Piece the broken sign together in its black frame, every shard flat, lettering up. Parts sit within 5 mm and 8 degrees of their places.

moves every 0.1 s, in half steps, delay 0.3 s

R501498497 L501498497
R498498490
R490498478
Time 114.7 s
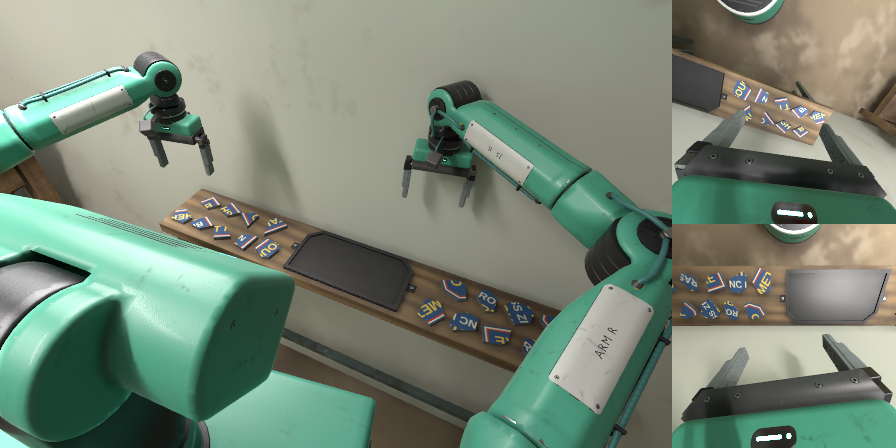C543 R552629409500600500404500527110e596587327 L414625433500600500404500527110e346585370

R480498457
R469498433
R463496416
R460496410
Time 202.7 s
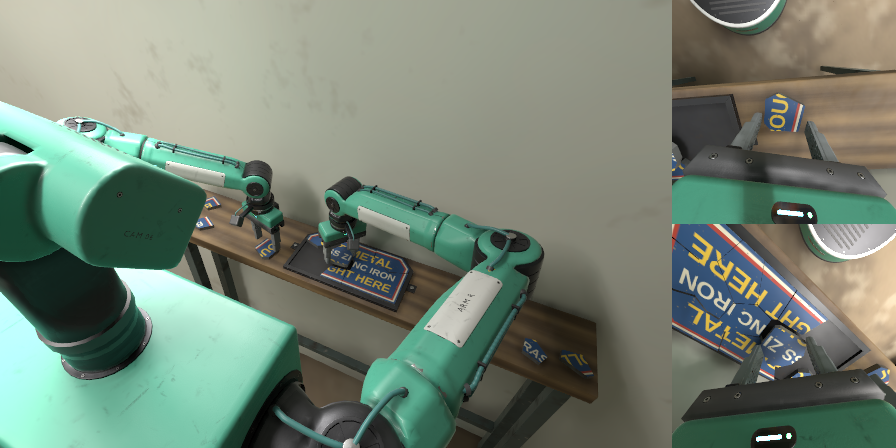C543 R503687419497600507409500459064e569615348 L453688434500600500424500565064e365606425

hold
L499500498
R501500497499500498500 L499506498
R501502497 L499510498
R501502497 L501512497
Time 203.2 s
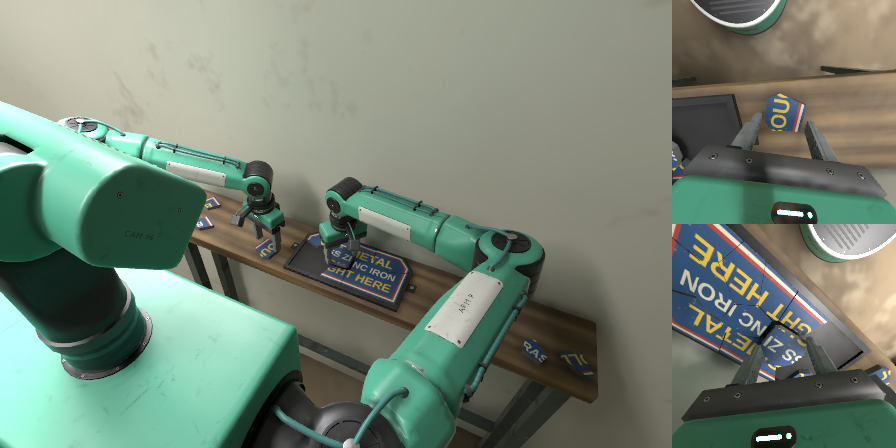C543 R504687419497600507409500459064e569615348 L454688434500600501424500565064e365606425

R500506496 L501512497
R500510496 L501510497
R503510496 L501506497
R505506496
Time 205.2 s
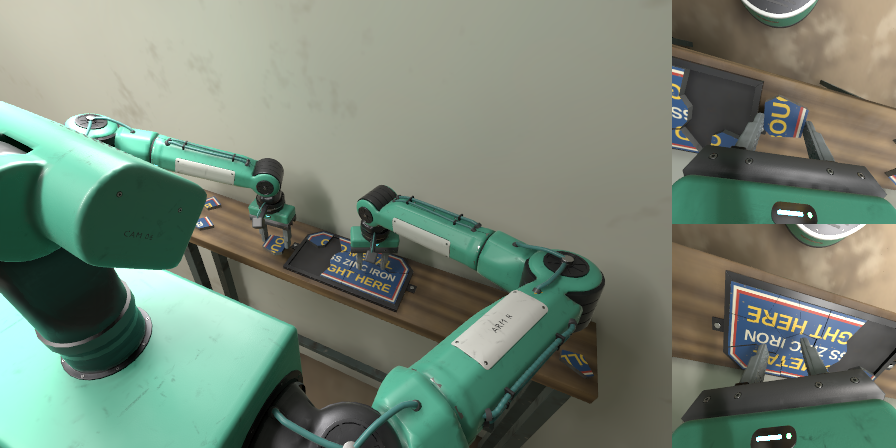C543 R529684405502600508401501513048e586612329 L463685430500600500402500522058e373605426

R613500434500572500500 L549498473502422499500
R613498436500574500500e532496412 L549498473502420499500e549502501
R610498437498574501500e525496417 L547498473500422500500e549500501
R612498438498574501500e522496419 L545498474499424498500e549504501
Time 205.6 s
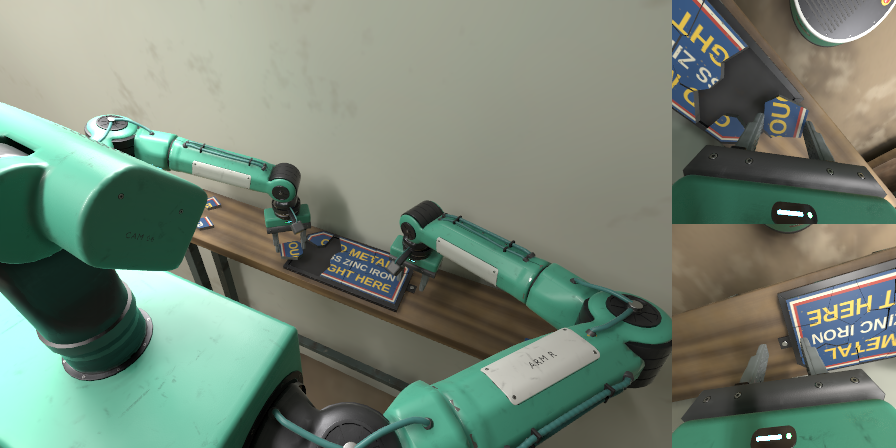C543 R553684392505600507422500562048e596612309 L473685425500600500406500465058e383606428

R612500436500572500500e516500422 L540500477499432498500e544506499
R612498436500572500500e513500423 L534502482500442500500
R612496436500574500500e508500432 L523504487500458500500
R612496436499574498500e505500436 L514508491502474499500
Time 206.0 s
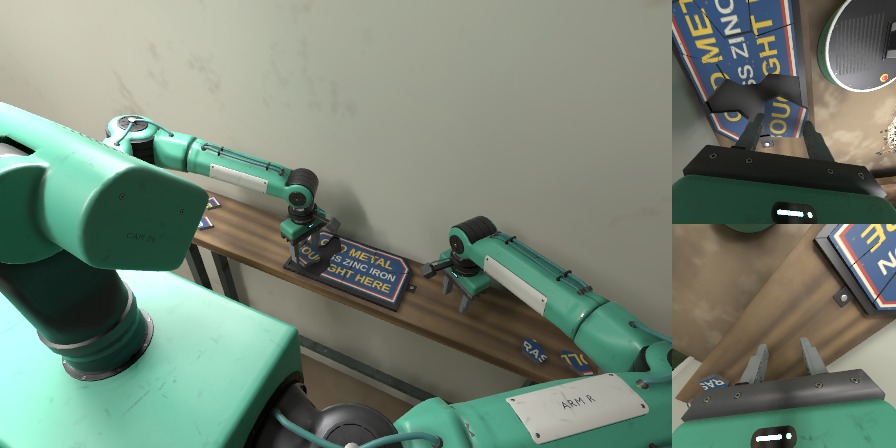C543 R577684379507600503465500594048e601611290 L483685420500600500437500422058e393606428

R608498438499572498500e502502444 L505508496502488499500
R608498438499572498500e501498451
R608496438499572498500
R606496439499570498500
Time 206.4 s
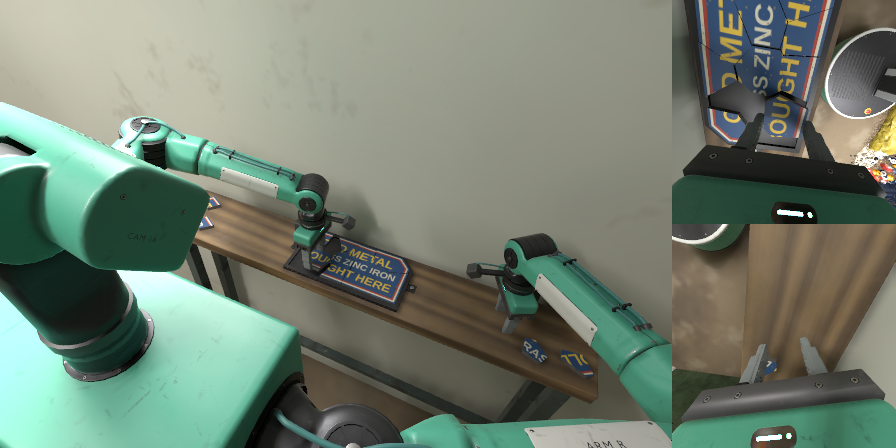C543 R601684366507600499518500598048e603611275 L487687418500600501456501410058e398607427

R593500445500562500500 L497498499
R578508454500552500500
R552514469499536498500
R524516484499518498500
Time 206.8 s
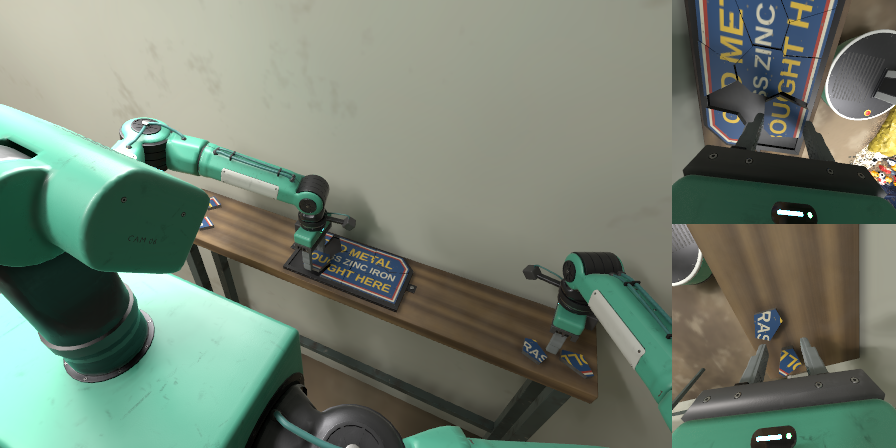C543 R623685354505600495564500577048e602611266 L487687418500600501456501410058e397608428

R506514495499506498500
hold
hold
hold
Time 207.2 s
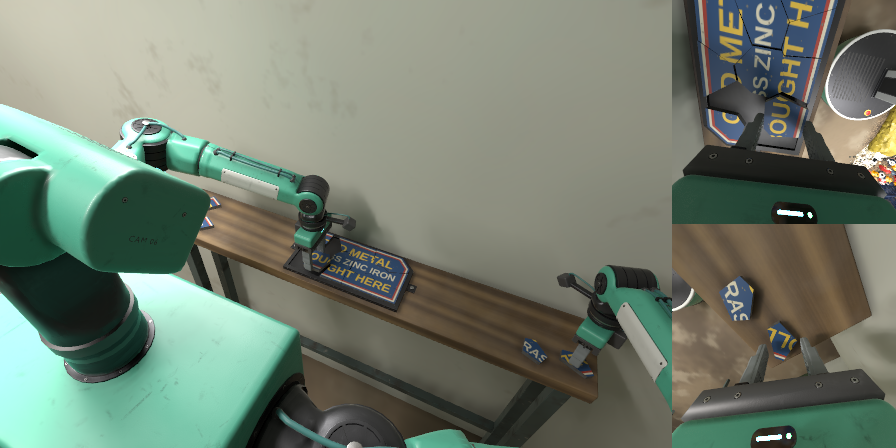C543 R631688350505600494576500565048e602612265 L487687418500600501456501410058e397608428

hold
hold
R496496500 L496498500
R494496501
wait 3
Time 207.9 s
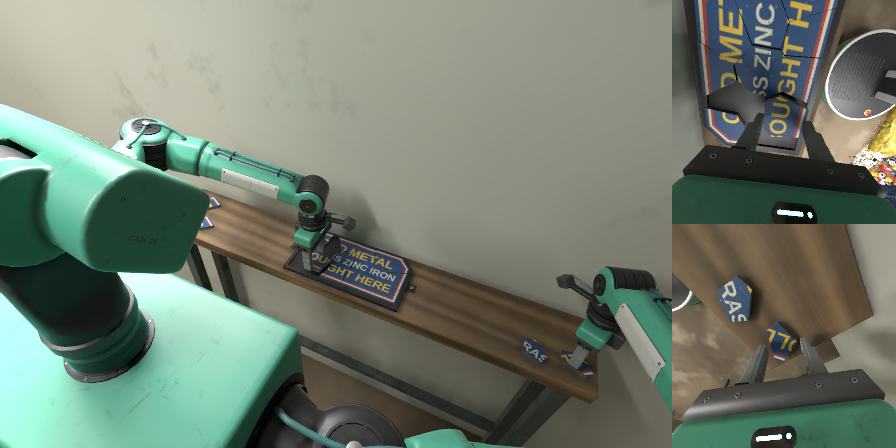C543 R631688350505600494576500565048e602612265 L487687418500600501456501410058e397608428

R499502498 L497500499
R499508498 L497502499499498498500
R497512499 L497510499
R497512499 L496516497
R497510499 L499518494
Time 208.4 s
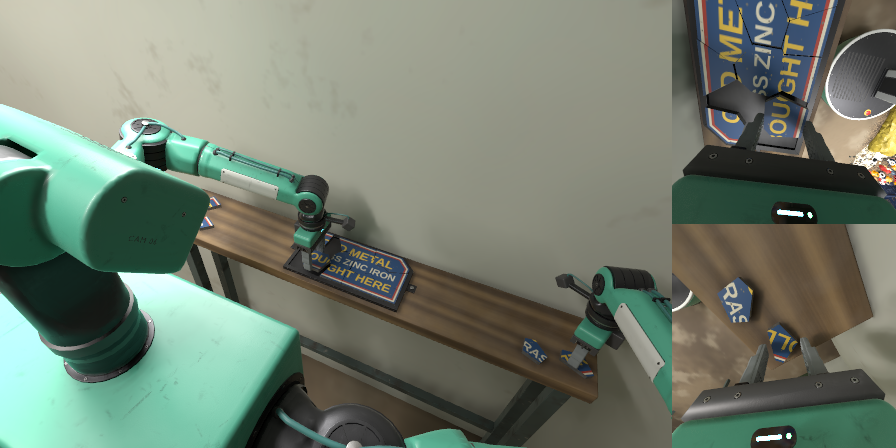C543 R631689350505600494576500565048e602613265 L486687418500600501456501410058e397608428

R497506499 L503512492
R497502499 L502506495
R499500498501500502490 L499502498500500500510
L497500499500500500505
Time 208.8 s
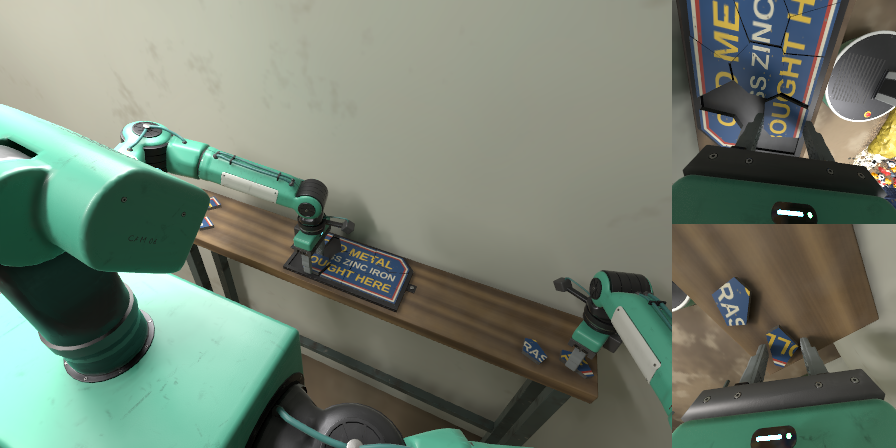C543 R630692350505600494576500565048e602613266 L487691417501600500457500410058e398610427

hold
R496498500502500499494 L497498499
hold
hold
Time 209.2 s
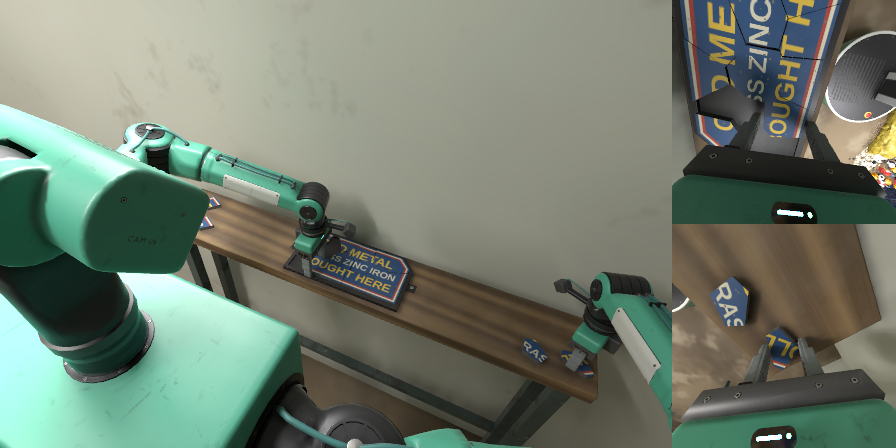C543 R631692350504600494576501565041e602614266 L487691417500600500457501410063e398611427

R497494499 L497494499
R497480499e502492508 L496482500500502500500
R494464501500498500500e501486502 L489468505500506500500
R470458516499484498500e501490513 L465464523500522500500
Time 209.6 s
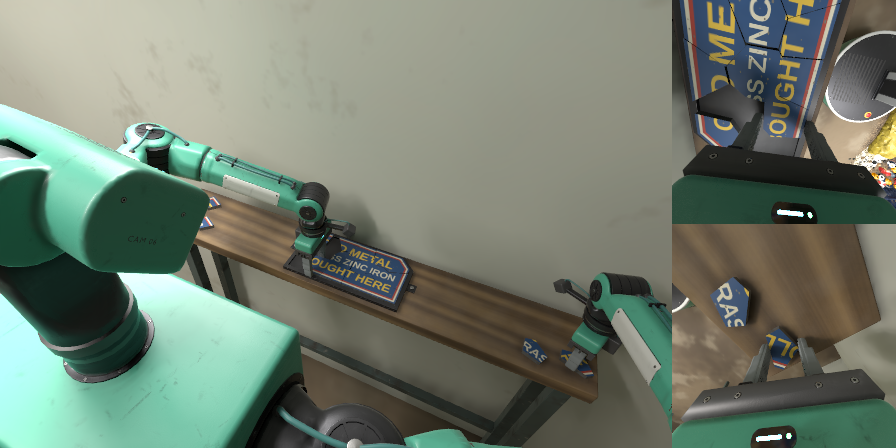C543 R630692350504600495576500565041e602614266 L487691417500600500457501410063e398610427

R441464534499468498500e502494519 L435470544500542500492
R411476555500452500500e503496539 L411480564500558500500
R394488565500444500500e502500552 L398492574500566500500
R387496571500440500500e501500559 L396496575500568500500
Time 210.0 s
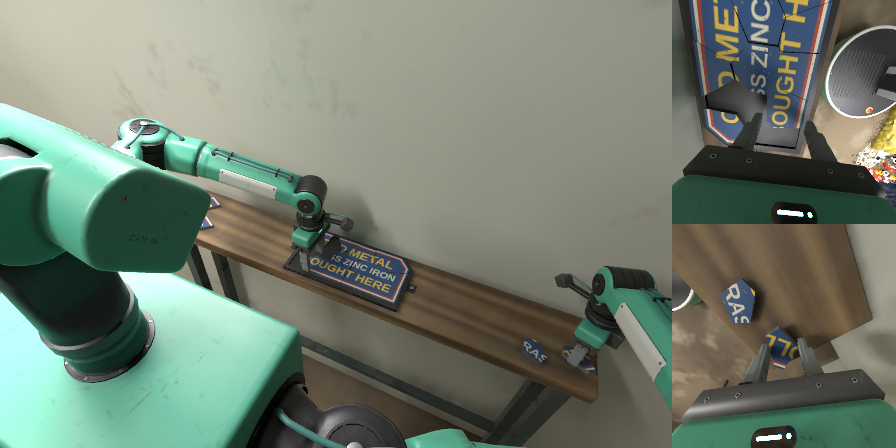C543 R627686352505600495571500571041e602611266 L483685420500600500447501415060e390607428

R387500571500438500500e499500564 L396500575500570500500
R388498568500438500500 L397500573500570500500
R388496568500438500500 L395498574500570500500e424500480
R386496572500438500500 L392498575501570502500e428500479
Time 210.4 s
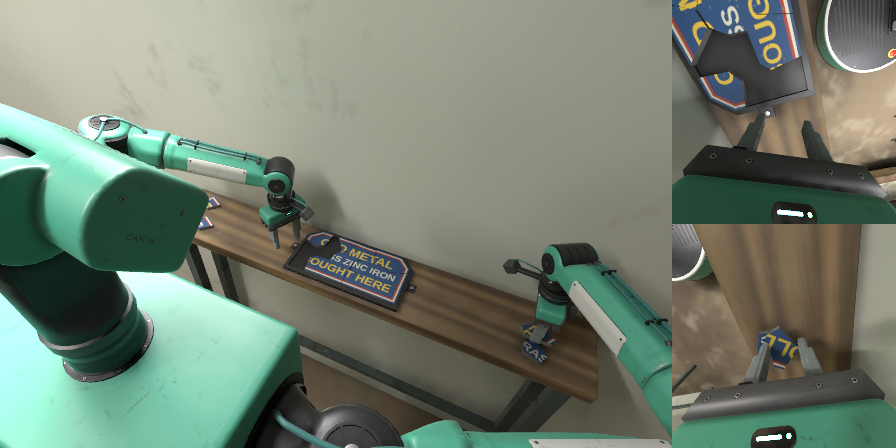C543 R608684364507600497542500591041e603611274 L464684434501600500417501444055e374606427

R387496571500438500500 L396498575501570502500e436500477
R387498569501438502500 L395500574500570500500e446502479
R388500568501438502500 L395500574500570500500e447506476
R389496570500438500500 L395494574502570499500e458502480
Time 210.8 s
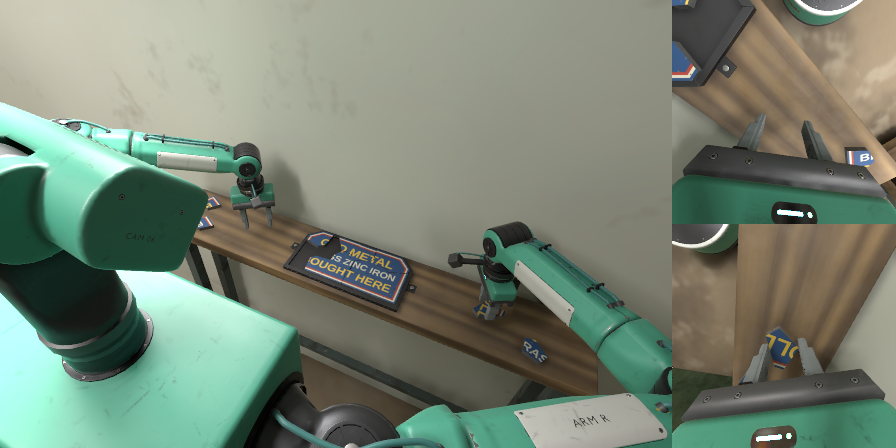C543 R582684381508600500492500600041e600610294 L440684452500600500400500497055e353605421

R388500568500438500500 L396498571503570501500e466506483
R387494571500438500500 L407498566501564502500
R389498570500438500500 L418502556500556500500
R391498569501438502500e443502595 L434506549500546500500
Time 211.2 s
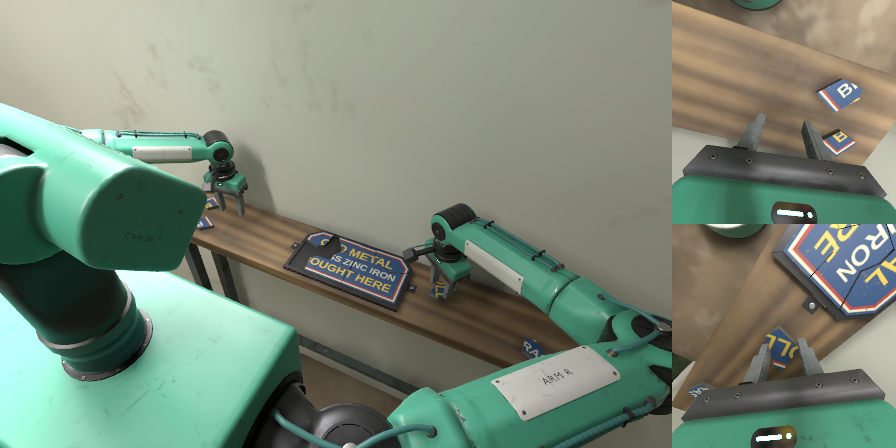C543 R558685395507600503448501585041e594612314 L418684467501600500411501546055e342606415

R392498566501438502500e437504592 L448510540503538501500
R390496567503440501500e430506590 L470514525503524501500
R388500568501438502500e421510590 L487518510503512501500
R395498567500440500500e419506582 L497514499
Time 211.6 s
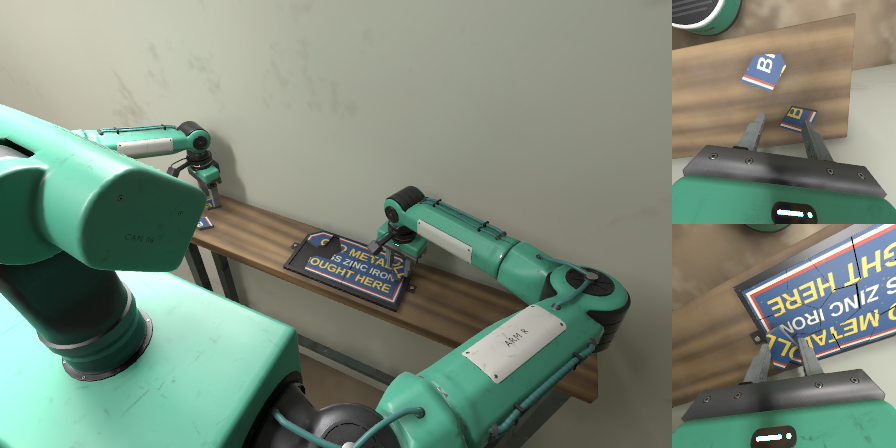C543 R535684411504600506416501554041e583613333 L401685479501600500435501576055e339608414

R400496565502442499500e418508574 L501500497500500500500
R414500552503450501500e428508558
R429500542503460501500e434510549
R459508526501476502500
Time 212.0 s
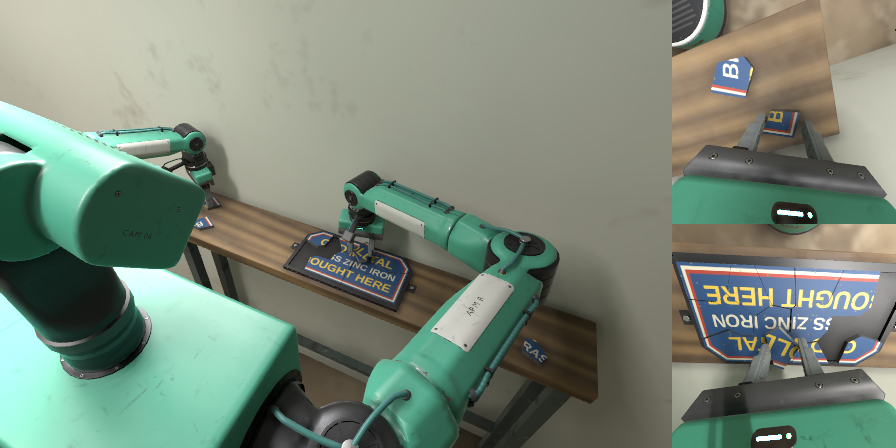C543 R511685425502600507401501512041e566614351 L398689482500600501442500581055e339609414

R479510512500488500500
R493508503
R499500498502498499500
hold
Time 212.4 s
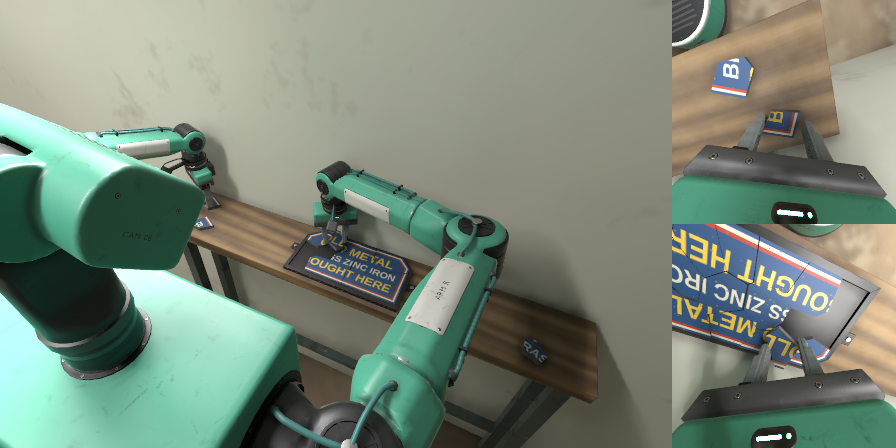C543 R499685433500600507401500488041e557615357 L398688482500600500442500581055e339609414

hold
R501498497
hold
R503500496
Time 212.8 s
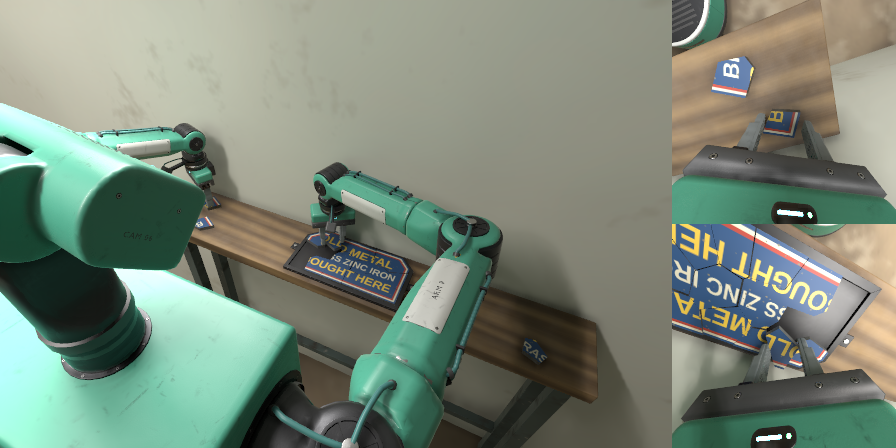C543 R498686434500600508401501485041e556616358 L398688482500600500441500581055e339609414

R505500496 L503496496
hold
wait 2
R500498496 L503502496
R500500496498500501500 L503508496
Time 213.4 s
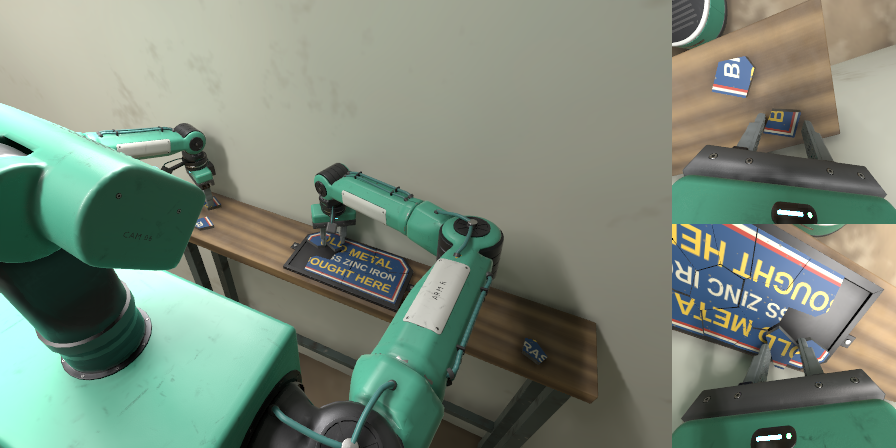C543 R498687434500600508401501485041e557616357 L399688482500600500441500581055e339609414

R501504497 L501510497
R501504497 L499510498
R501508497 L501510497
R501510497 L501508497
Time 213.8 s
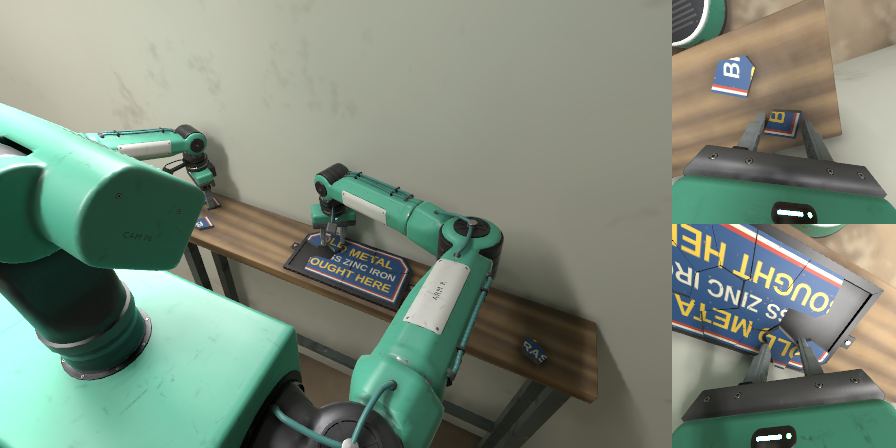C543 R498687434499600507401500485041e556617357 L399690482500600500441500581055e339609414

R501508497 L501504497
R501504497
R501500497 L500498496
R501498497500500500510 L500498496500500500489
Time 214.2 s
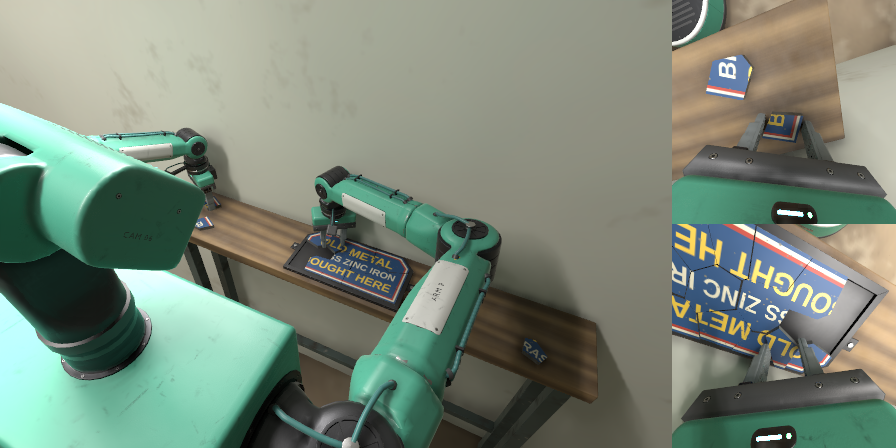C543 R498690434499600507401500485041e556618358 L399692482500600500441500581055e340610414

R501498497500500500505
hold
hold
L501498497500500500494
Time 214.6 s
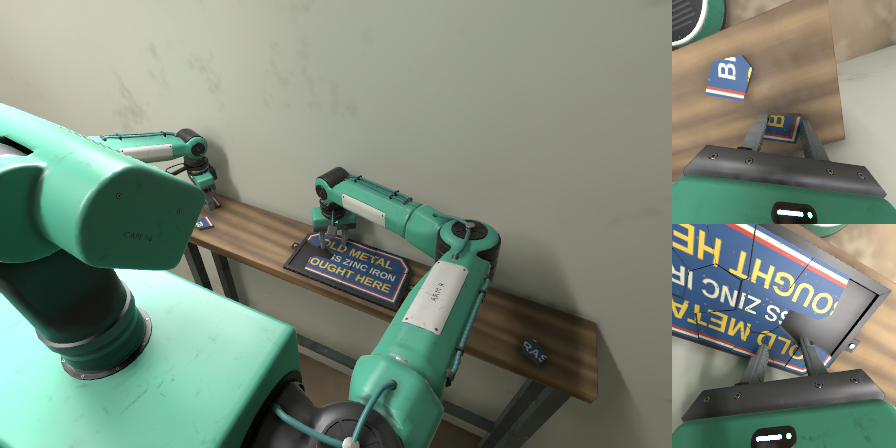C543 R498690434499600507401500485051e556618358 L399692482500600500441500581048e340610414

hold
hold
hold
R503496496 L501494497
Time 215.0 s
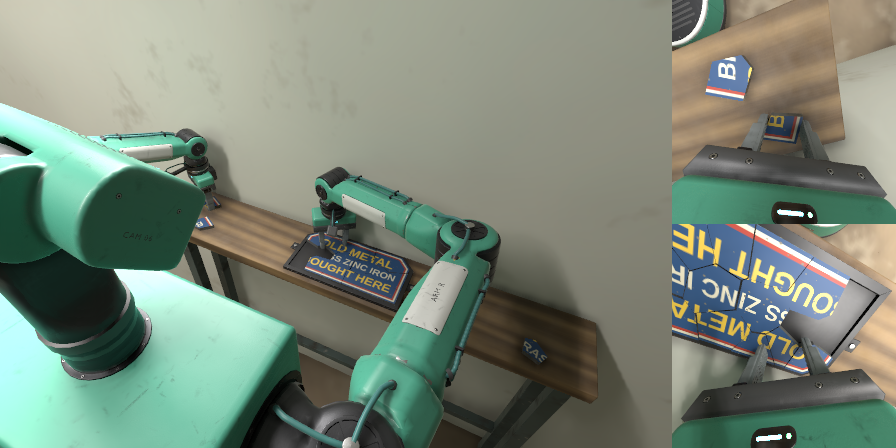C543 R498690434499600507401500485046e556618358 L399692482500600500441500581047e340610414

R507482492 L501480497
R519468484500502500500 L505464496500498500500
R544468466500508500500 L523458478500484500500
R570478447500512500509e563482455 L545464459501466502500e507482506
R594488432500514500500e578484437 L568476443501452502500e519484511
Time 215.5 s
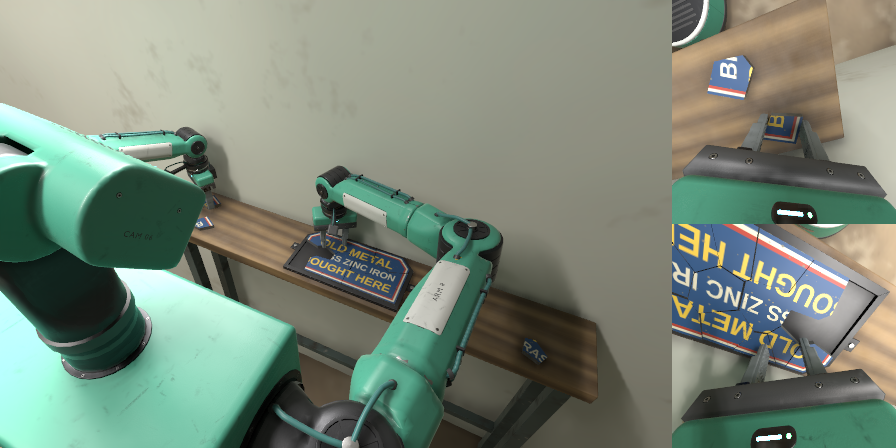C543 R499688433499600506401500485046e557618357 L399690482500600500441500581047e339610414

R607496421498516501500e583490423 L582488435500440500500e524494513
R612498419498518501500e582496415 L595496424499430498500e534500520
R610498419497520499500e575496410 L603500418499422498500e543500522
R611498417497520499500e568498406 L608498414500420500500e557496528
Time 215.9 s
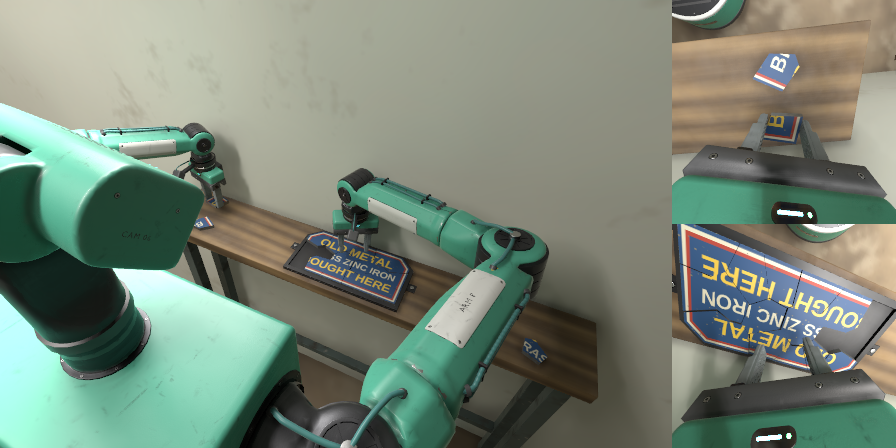C543 R518684420500600506400500496055e574613343 L412684472500600501418499558047e341606415

R611500417496518500500e562496402 L608498414500420500500e565498529
R613500416496518502500e555494401 L609496413500418500500e569500529
R610498419498518501500 L608498414500418500500e577498528
R608498420497518499500 L608498414499418498500e588500527
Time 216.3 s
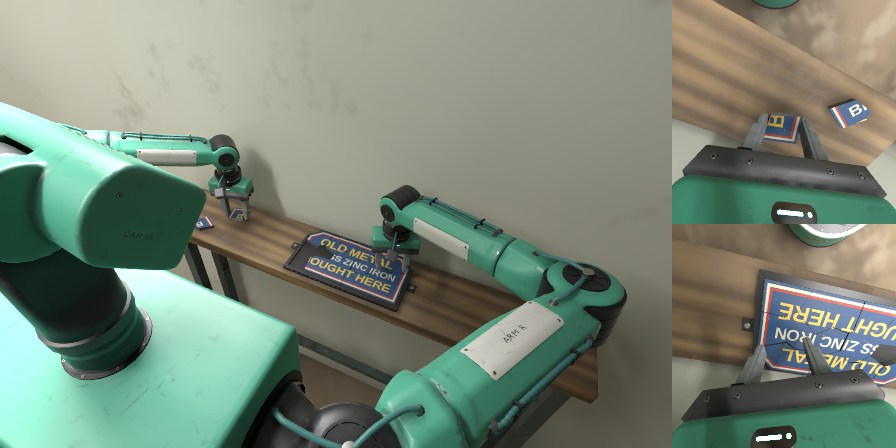C543 R541684403501600505400500510055e590612322 L434684455500600501400500505047e351605420

R609500418497518499500 L606498415499420498500e591502524
R610498419498518501500 L604498416499420498500
R609498418496518502500 L599498420502422499500
R610496419496518502500e513494410 L587498431502434499500
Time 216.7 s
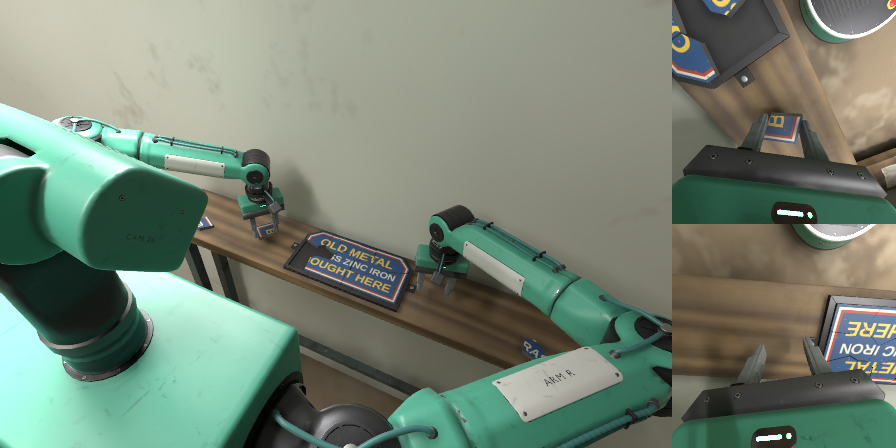C543 R565684386501600503403500523055e599611299 L457685437500600500414500448047e368605425

R608498420497518499500 L568502443499446498500
R607498421497518499500 L542508463499464498500
R600500422497518499500 L519512480499480498500
R588504432498516501500 L506508493
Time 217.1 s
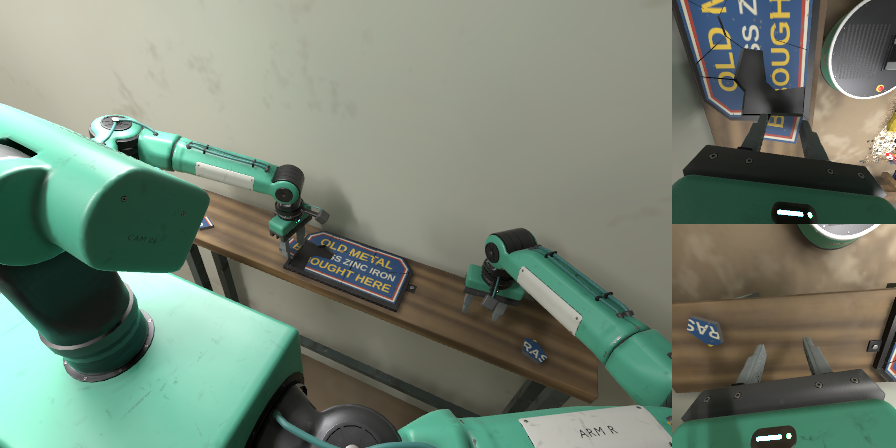C543 R589684370500600501407499535055e603610278 L476685422500600501448501414047e386606428

R568510448498512501500 L499502498500498500500
R541516470 L498498501
R517518485499502498500
R504512494
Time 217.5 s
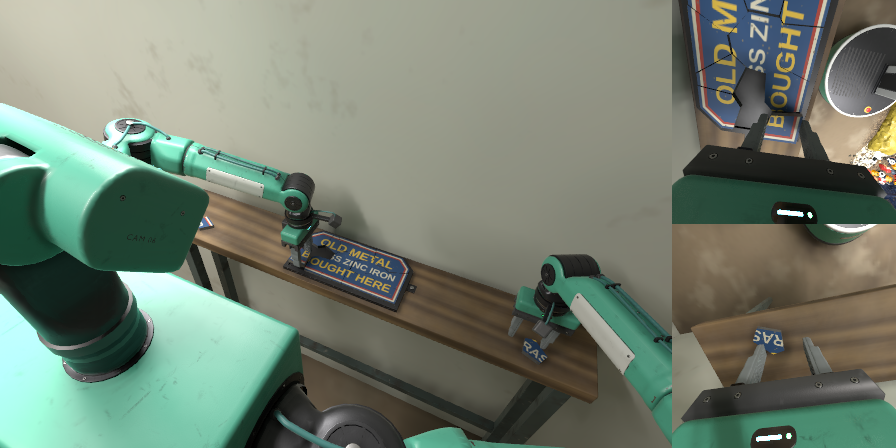C543 R608686356499600500411499546055e602611264 L479687420501600500456500410047e389608428

hold
hold
hold
hold
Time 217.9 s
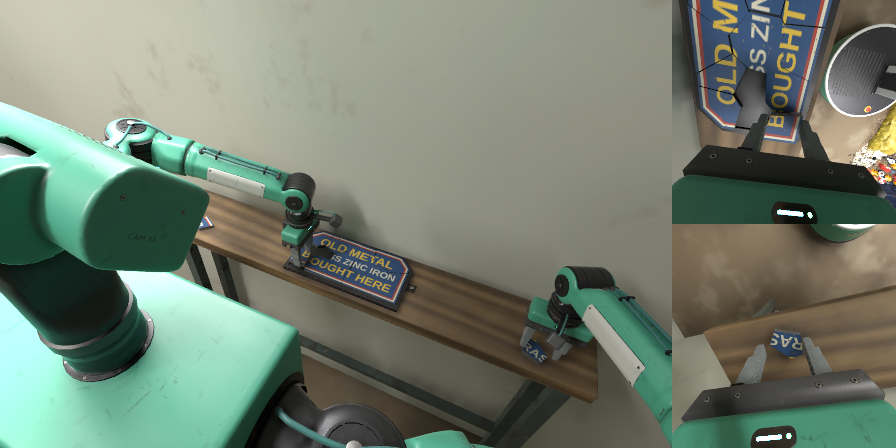C543 R610689354500600500412500547055e602612263 L479687420500600500456500410047e389608428

R496496502 L496498500
R495496503 L494500501
hold
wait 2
R497502499
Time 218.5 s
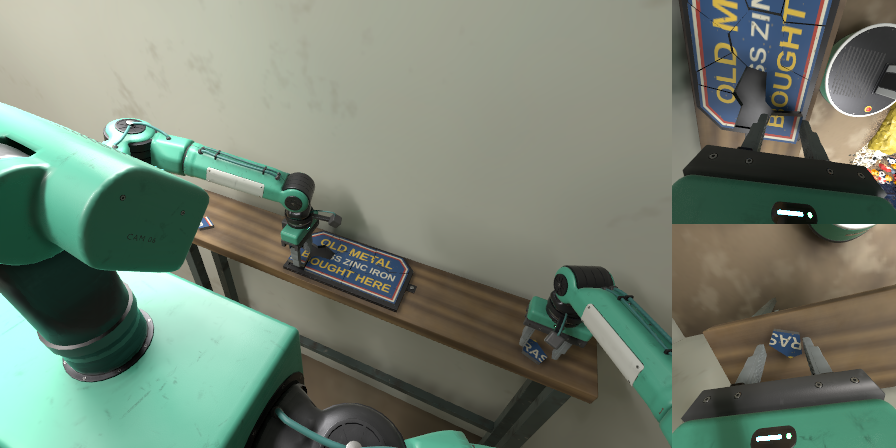C543 R610689354500600500412500547055e602612263 L478687420500600500456500410047e389608428

R497508499 L497500499502502499500
R497512499e501500513 L497504499
R497512499e501498513 L497506499
R497508499 L497508499
R497504499 L497512499
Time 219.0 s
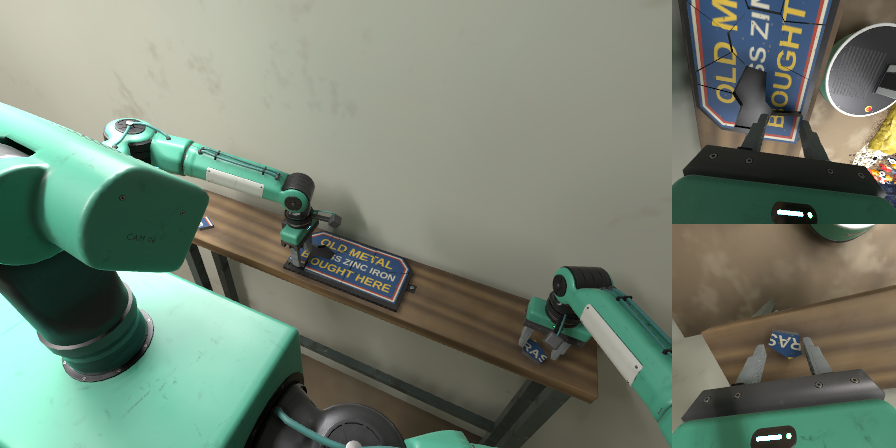C543 R610690354500600500412500547055e602612264 L479687420500600501456501410047e389608428

R497502499 L496514497e504504500
L496512497e504502500
L496506497
R497498499500502500490 L497502499500500500510
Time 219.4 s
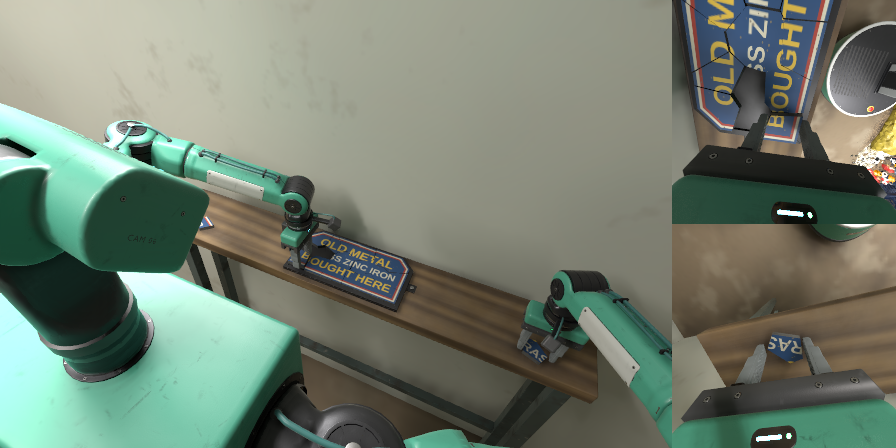C543 R610692354500600500412500547055e602612264 L478690420501600501456501410047e389610428

L497498499500500500505
R497498499500500500500
hold
R497494499500500500494 L497496499
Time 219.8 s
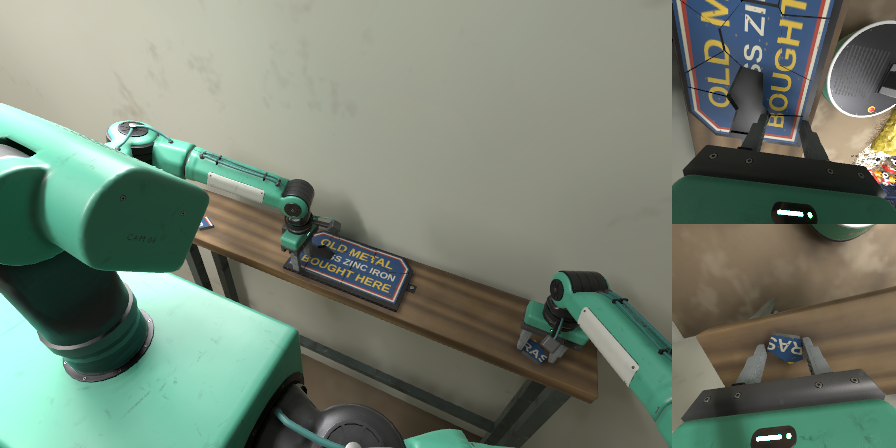C543 R610692354500600500412500547049e602612264 L478691420500600501456501410057e389610428

R497482499 L496484500500502500500
R492466502 L490470502500506500500
R471460514500496500500 L468464513500524500500
R446464532500494500500 L443468525500544500497
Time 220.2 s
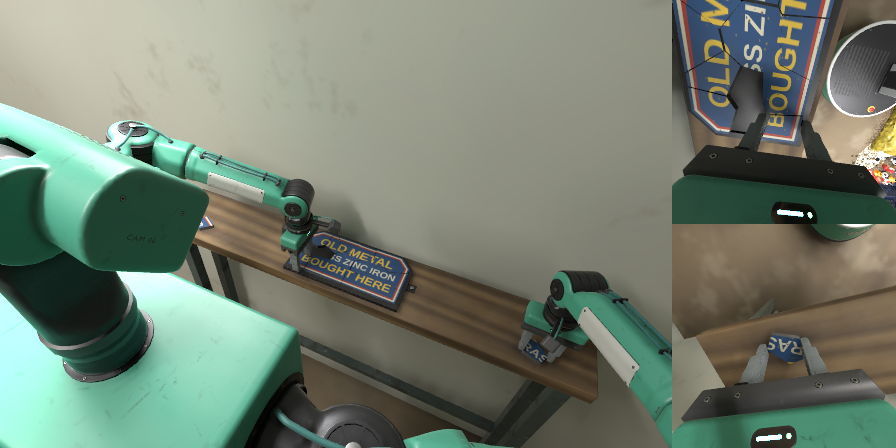C543 R610691354499600500412500547048e602611264 L478690420500600501455501411052e389609428

R416476551500492500500 L420480537500562500500e426482493
R397488564500490500500e503496572 L410492544500570500500
R390494567500488500500 L409498545498574501500
R390494567502488499500 L410498543500574500500
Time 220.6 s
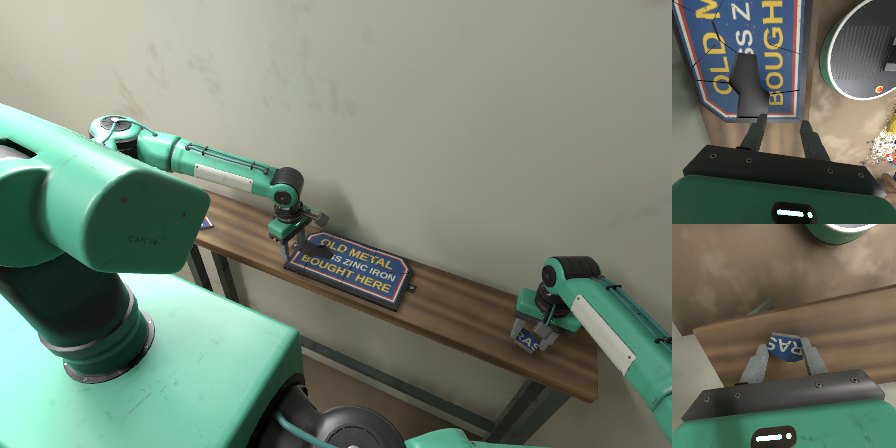C543 R600685360500600500410500544048e603611269 L468684425501600501432501427049e378605427

R391500564500488500500 L409502541501574502500
R389498565500488500500e486500602 L408498543501576502500
R389498565500490500500 L408498543500576500500
R390498567502488499500 L408498543500576500500e434500472
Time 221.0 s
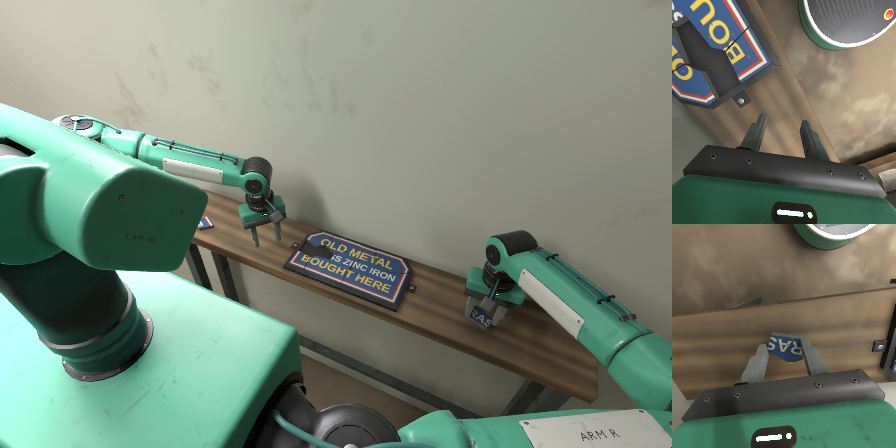C543 R577684375500600500407500536048e602611286 L449684434501600501404501473049e359604423

R392496566503488501500 L410498543500574500500e440494471
R391498564501488502500 L410498543501574502500
R391498564500490500500 L410498543501576502500
R390496567500490500500e446502605 L410496544501576502500
